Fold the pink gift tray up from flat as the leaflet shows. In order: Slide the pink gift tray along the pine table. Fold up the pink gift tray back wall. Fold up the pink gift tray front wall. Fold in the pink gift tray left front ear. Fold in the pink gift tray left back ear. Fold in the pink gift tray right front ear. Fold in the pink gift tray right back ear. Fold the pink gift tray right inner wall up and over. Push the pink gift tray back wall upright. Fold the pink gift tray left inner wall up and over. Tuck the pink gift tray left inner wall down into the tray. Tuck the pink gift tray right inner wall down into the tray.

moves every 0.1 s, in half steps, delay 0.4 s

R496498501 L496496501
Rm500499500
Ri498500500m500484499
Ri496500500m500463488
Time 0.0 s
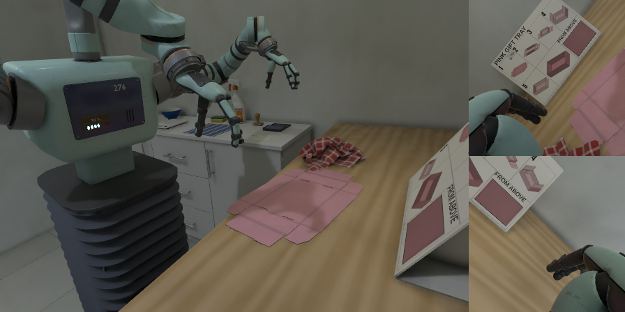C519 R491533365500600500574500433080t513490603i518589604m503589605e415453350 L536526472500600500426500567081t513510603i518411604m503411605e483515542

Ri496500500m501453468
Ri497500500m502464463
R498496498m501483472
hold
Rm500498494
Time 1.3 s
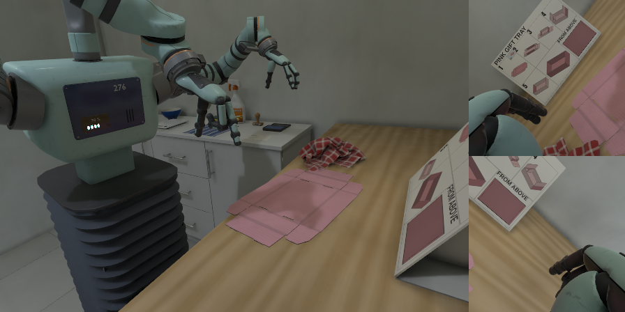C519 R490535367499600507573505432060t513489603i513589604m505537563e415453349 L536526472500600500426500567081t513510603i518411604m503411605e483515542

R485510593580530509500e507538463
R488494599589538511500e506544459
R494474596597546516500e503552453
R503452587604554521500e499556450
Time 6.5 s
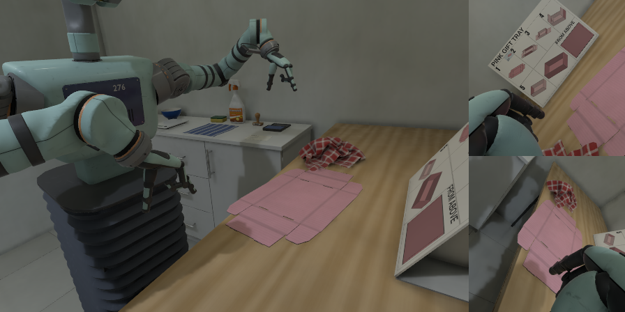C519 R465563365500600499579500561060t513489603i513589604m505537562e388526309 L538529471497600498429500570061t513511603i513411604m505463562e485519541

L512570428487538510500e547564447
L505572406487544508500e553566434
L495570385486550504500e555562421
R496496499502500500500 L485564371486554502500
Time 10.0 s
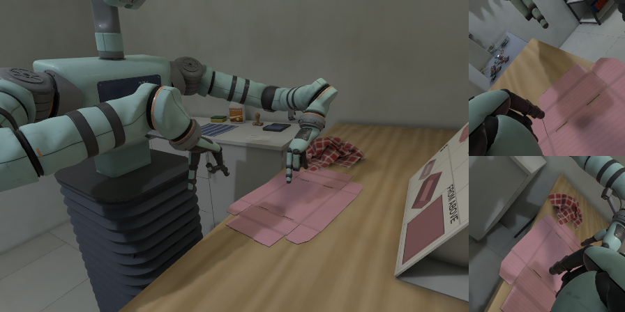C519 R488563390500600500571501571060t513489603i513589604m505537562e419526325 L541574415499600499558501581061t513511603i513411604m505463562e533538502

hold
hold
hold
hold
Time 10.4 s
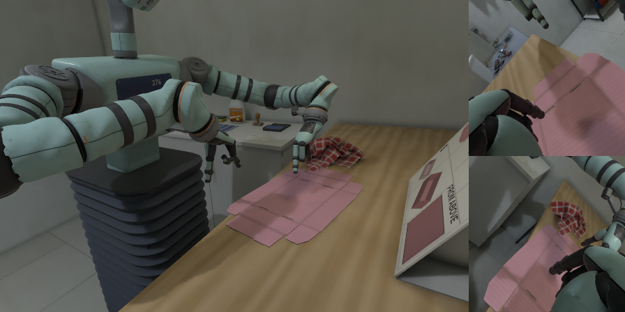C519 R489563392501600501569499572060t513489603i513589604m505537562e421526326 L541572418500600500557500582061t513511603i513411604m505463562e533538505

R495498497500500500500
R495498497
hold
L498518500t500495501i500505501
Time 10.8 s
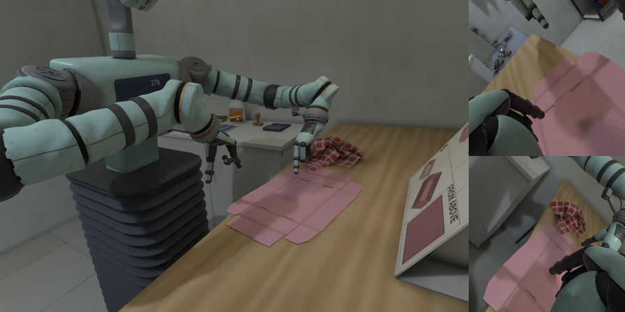C519 R491563394500600500569500572060t513489603i513589604m505537562e422526326 L542573420500600500557501582061t513511603i513411604m505463562e533538505

L497556496t500491500i499510499
L497574494t500490497
L497568496i500506496
L498552500t500495499i500503500
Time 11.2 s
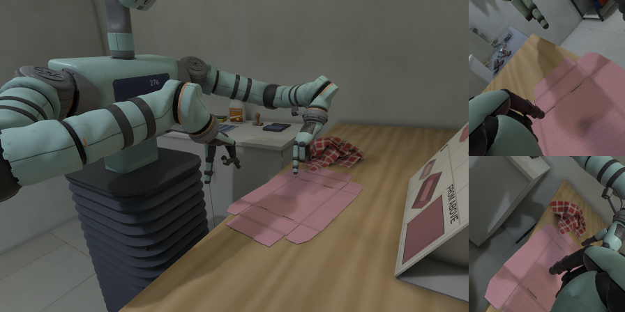C519 R490563393500600500569500572060t513489603i513589604m505537562e422526326 L542573419500600500557500582061t513510603i513411604m505463562e533539505

L496534503t500489500i501511499m500500498
L496518503t500499499i500501500m501500500
L498510500t500494499i500505499m500500499
L498508500t501490499i501508499m500500497
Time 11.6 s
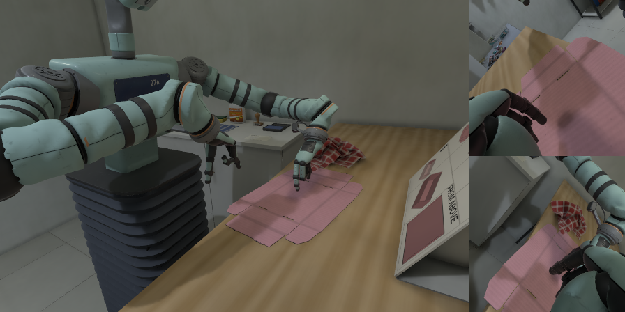C519 R490563393500600500569500572060t513489603i513589604m505537562e422526326 L542589418499600500557500582044t513500601i513423602m505463562e530547503

L498510500t500494500i500505500m500500497
L500510500m500500497
Lm500500497
Lt500496499i500501500
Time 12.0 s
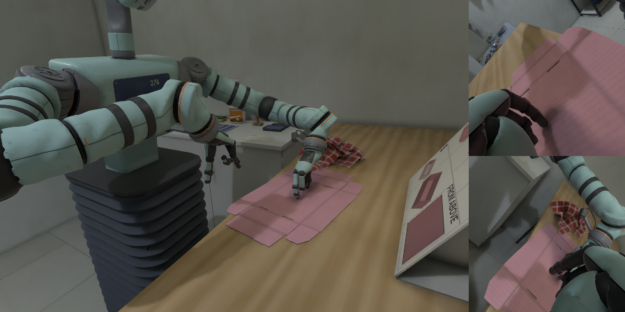C519 R490563393500600500569500572060t513489603i513589604m505537562e422526326 L541593418500600500557500582036t513495601i513428602m505463562e529549503

Lt500494499i500504500m500500497
Lt500493499
L498506500t501495500i500502501
L498496502498498502500t498506504i499492504m500500502
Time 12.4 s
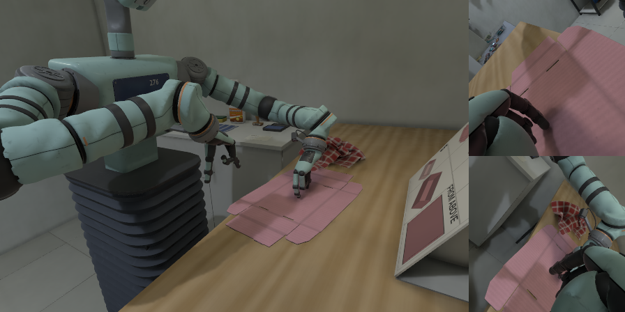C519 R490563393500600500569500572060t513489603i513589604m505537562e422526327 L542593419500600500557500582032t513492602i513432602m505463557e529548502

L500490502t500517504i500483504m500500505
L498494502498500500500t500521502i500481502m500500505
L498502502t500520498i500485498m500500505
L498506502t500515496i500493498
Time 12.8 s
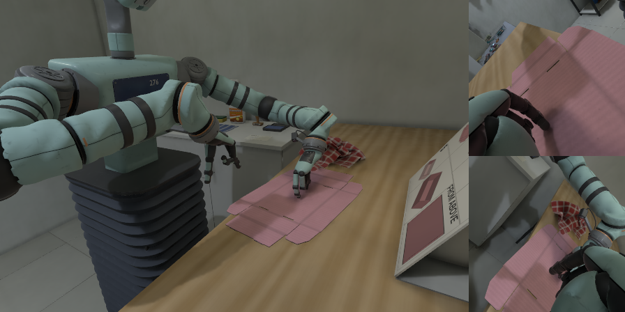C519 R490563393500600500569500572060t513489603i513589604m505537562e422526326 L541593418500600500557500582026t513487601i513434602m505463555e529548503

L493504497t500507498
L486502490500498500500t500503499
L477502481500494500500i500498499
L467500470500492500500t501498501
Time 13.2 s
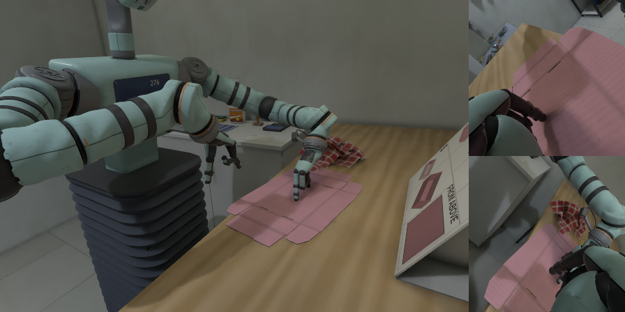C519 R490563393500600500569500572060t513489603i513589604m505537562e422526326 L542593418499600499557501582058t513509604i513413605m505463561e529549503

L458500462500492500500t501496501
L449500455500492500500t501495502
L446500449500490500500t501494502i500497499
L442502448500488500500
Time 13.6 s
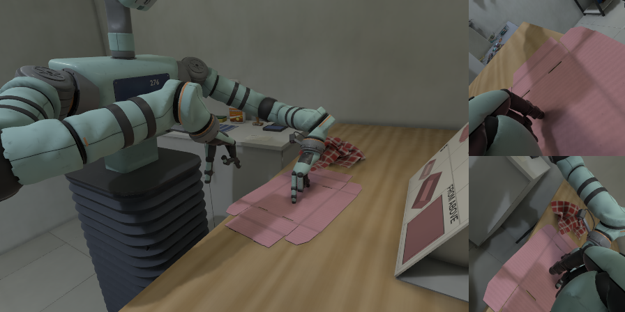C519 R490563393500600500569500572060t513489603i513589604m505537562e422526326 L538593415499600499554501584065t512515601i513412604m505463562e528550501

L444500452500488500500t502494502i501496499
L449500455500490500500t502494502
L458502462498492500500t502494502
L468500472498494500500t502494502
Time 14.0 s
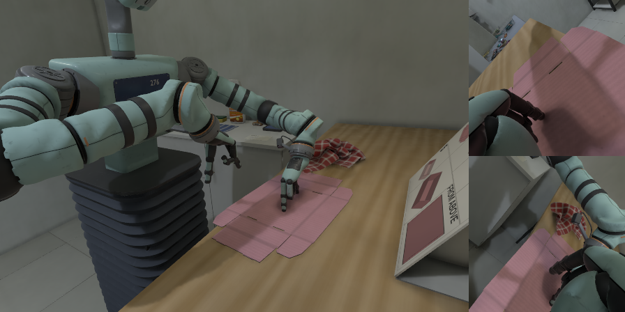C519 R490563393500600500569500572060t513489603i513589604m505537562e422526326 L528593405499600499548501588063t512514602i512412604m505463562e527552495

L479500483
L489502494t503494502
hold
Lt503494502i500499500
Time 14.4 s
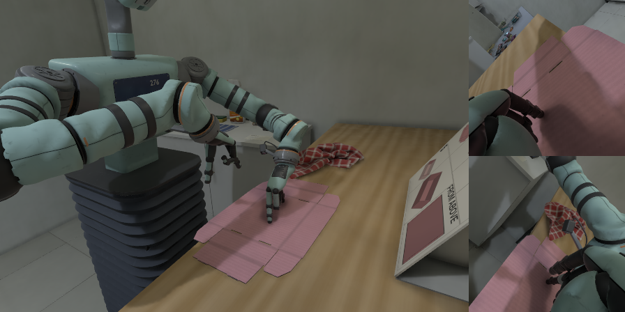C519 R490563393500600500569500572060t513489603i513589604m505537562e422526326 L519593396500600499542501591063t512512602i513410604m505463562e526554488

Lt503493502
Li499500500
hold
hold
Li500501500
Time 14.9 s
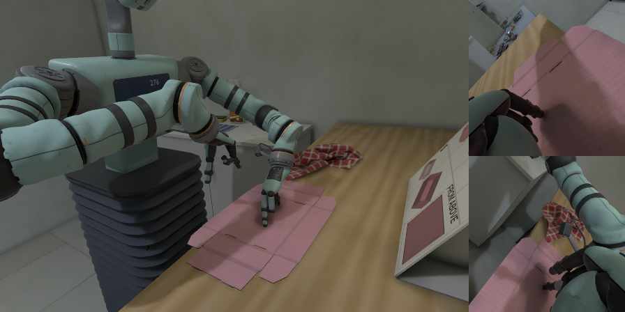C519 R490563393500600500569500572060t513489603i513589604m505537562e422526326 L517593394500600499541501591062t512511603i513410603m505463562e526554487

Lt504493501
hold
Li500501501
Lt503496500
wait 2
Lt502496501
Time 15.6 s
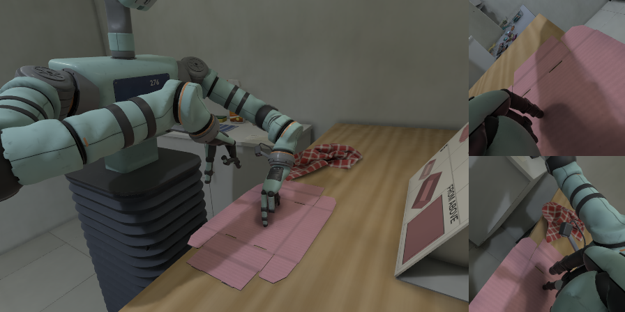C519 R490563393500600500569500572060t513489603i513589604m505537562e422526326 L517593394500600499541501591060t513509603i513410603m505463562e526553487

hold
hold
hold
hold
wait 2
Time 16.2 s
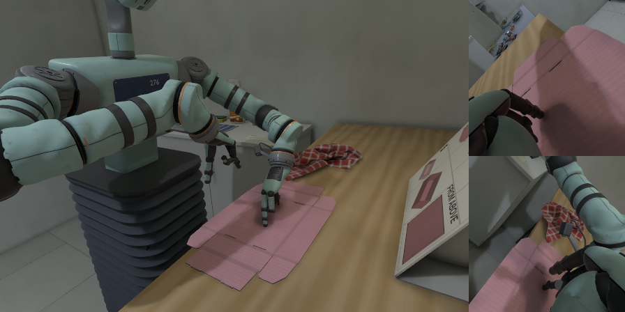C519 R490563393500600500569500572060t513489603i513589604m505537562e422526326 L517593394500600499541501591060t513510603i513411604m505463562e526553487

hold
hold
Lt501496501
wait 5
Li501501500
hold
hold
hold
Li500501500
Li500503501
Li500504501
Li500505501
Li500505501
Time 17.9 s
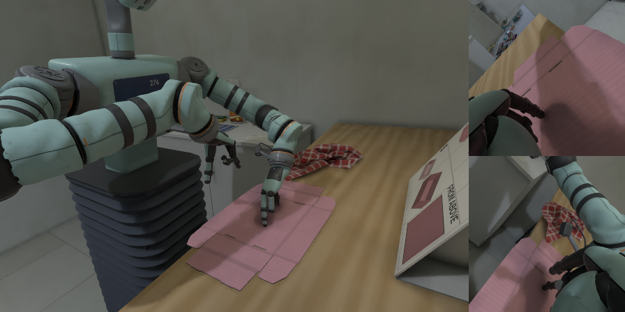C519 R490563393500600500569500572060t513489603i513589604m505537562e422526326 L517593394500600499541501591059t513510603i513414604m505463562e526553487

Li500506502
Li500507502
Lt501496500i500508502
Lt500496500
Li500508502
Lt500496501i500508502
hold
L500504502i500508501
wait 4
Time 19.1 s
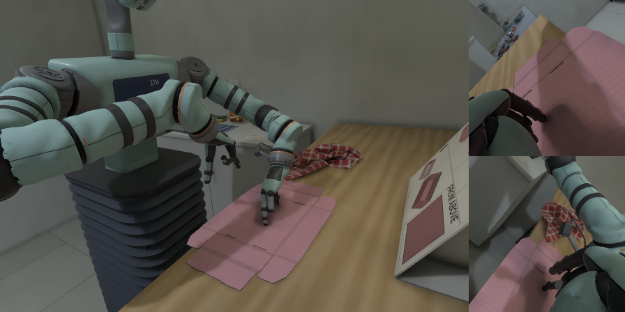C519 R490563393500600500569500572060t513489603i513589604m505537562e422526326 L517592394499600498541502591054t513508603i513419606m505463562e526554487

Li501506501
Lt500498500
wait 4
Li501507501
hold
hold
Lt500498500
Lt501498500
hold
Lt502498500
hold
Lt502498500
Lt503498500
hold
hold
R505518505500498500500 L505484509504496499500
R510540511500494500500 L513464520504490499500
R510546515500492498500 L519466548504480499500t498502501i499494499
R510546515500494498500 L523480575504470499500t497504501i499487498e507492576
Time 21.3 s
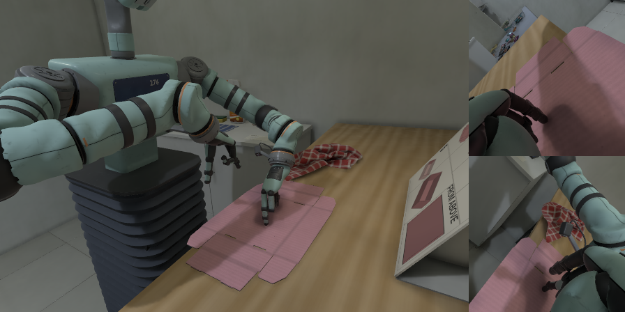C519 R490563393500600500569500572060t513489603i513589604m505537562e422526326 L517592394499600498541502591053t515507602i513420606m505463562e526554488

R510546515502494498500 L527486587502466500500i499487498
R508546515502494498500 L527488587502466500500t498502500
R510546513500494498500 L527490585504466499500t499501500
R510546511500494500500 L527490585504466501500
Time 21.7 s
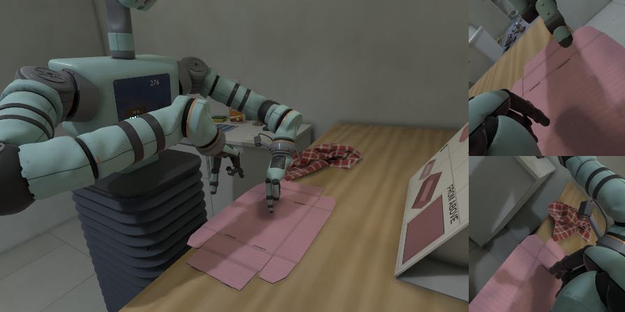C519 R493573395500600500566500575060t513489603i513589604m505537562e424533329 L521587404500600501527499596055t515508603i513419606m505463562e528550498

R505542505 L527490585502466502500i500498499
R500538502 L527490585502466500500
R496530503 L526490583504466499500e476470574
R496522501 L526488583504466501500
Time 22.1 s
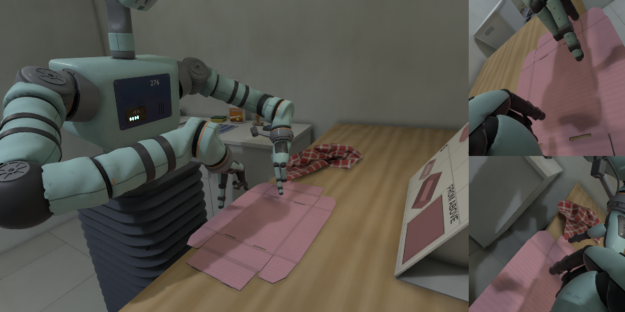C519 R495584398501600501562499579060t513489603i513589604m505537562e425541333 L527585423500600502501498600060t513511603i513413605m505463562e527546518

R498516498 L527488585504466501500
R498510500 L524494579504466499500
R498506500 L514518555502468500500
R498504498 L502538530502474500500
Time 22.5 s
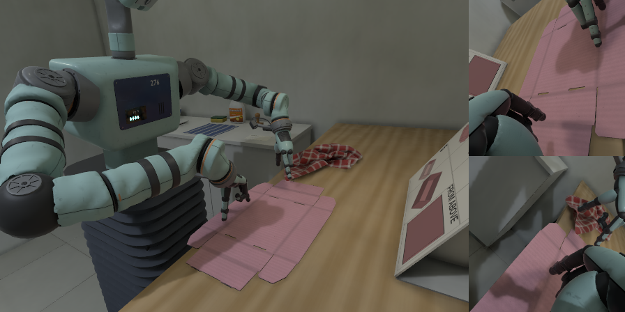C519 R495591398501600501562499579060t513489603i513589604m505537562e424545334 L533583442498600503474496597059t513510603i513415605m505463562e521538536

R498504498 L500540514502484500500
L499530504
Rt501502501 L498520500
L500512500
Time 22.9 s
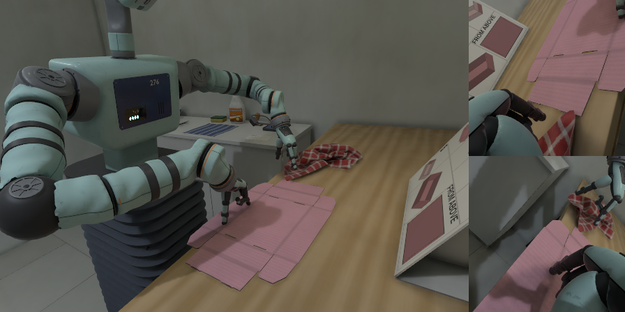C519 R496593399501600501562499579062t512488603i513589604m505537562e424546335 L537587455497600504452495588059t513511603i513415605m505463562e515534546

L505504503
L512500510i500496499
Rt501502501 L523500519i499496498
L532500526i499496498
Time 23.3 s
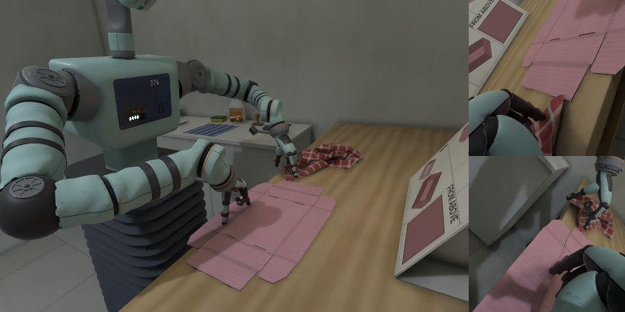C519 R496593399500600501562499579062t512488603i513589604m505537562e424546335 L537592456497600504450495587059t513511603i513415605m505463562e514537546

L539502531i498497499
L541500534
Rt501503501 L546500538
L546498538i498501500e497486507
